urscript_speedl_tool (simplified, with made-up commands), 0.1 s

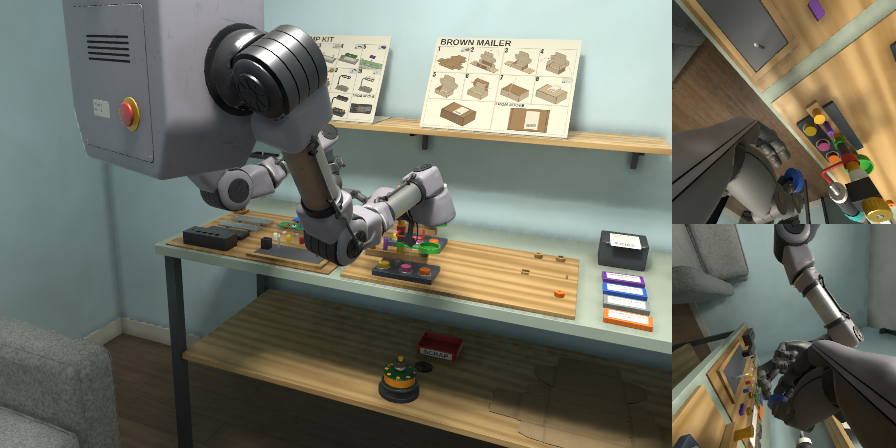R 106 430 1375, -11 64 76, -86 -45 25, 5, tips 15 36 124, 21 55 126, 5 57 125, -12 43 56, -28 40 51. L 85 426 1406, 84 28 -46, 36 -93 10, 43, tips 15 -17 124, 23 -76 125, 5 -75 125, -11 -40 66, -27 -38 59. Base. Camera 1377, 1 30 95, 100 -2 0

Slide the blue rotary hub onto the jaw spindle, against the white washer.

right: speedl(in_tool([0.000, 0.000, 0.000, 0.00, 0.00, 0.00]), a=5)
right: rq_move(255)
right: set_thumb([0.000, 0.000, 0.000])
right: set_index([0.000, 0.000, 0.000])
right: set_middle([0.000, 0.000, 0.000])
right: set_ring([0.000, 0.000, 0.000])
right: set_little([0.000, 0.000, 0.000])
left: speedl(in_tool([-0.006, -0.003, 0.001, 0.03, 0.02, -0.03]), a=5)
left: rq_move(142)
left: set_thumb([0.000, 0.000, 0.000])
left: set_index([0.000, 0.000, 0.000])
left: set_middle([0.000, 0.000, 0.000])
left: set_ring([0.000, 0.000, 0.000])
left: set_little([0.000, 0.000, 0.000])
set_base([0.000, 0.000, 0.00])
